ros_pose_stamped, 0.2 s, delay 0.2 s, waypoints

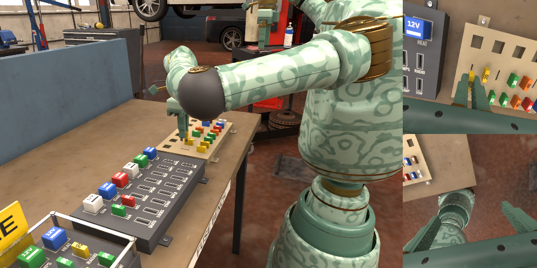R 331 -242 300, 0 0 -100, 0 -100 0, 110. L 487 179 83, 0 0 -100, 0 -100 0, 8. Base. Camera 172 838 427, 33 -84 -43, -93 -36 -1
right_pose: {position: {x: 0.3307, y: -0.2417, z: 0.2998}, orientation: {x: -1.000, y: 0.000, z: 0.001, w: 0.000}}
right_gripper: {position: 0.1100}
left_pose: {position: {x: 0.4866, y: 0.1793, z: 0.0829}, orientation: {x: -1.000, y: -0.001, z: -0.001, w: 0.000}}
left_gripper: {position: 0.0077}
base: {forward: 0.0000, left: 0.0000, turn_left: 0.000}

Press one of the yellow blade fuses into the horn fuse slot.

right_pose: {position: {x: 0.3307, y: -0.2409, z: 0.2996}, orientation: {x: -1.000, y: 0.000, z: 0.000, w: 0.000}}
left_pose: {position: {x: 0.4864, y: 0.2922, z: 0.1119}, orientation: {x: -1.000, y: 0.000, z: 0.000, w: 0.000}}
left_gripper: {position: 0.0000}
base: {forward: 0.0002, left: -0.0002, turn_left: 0.001}
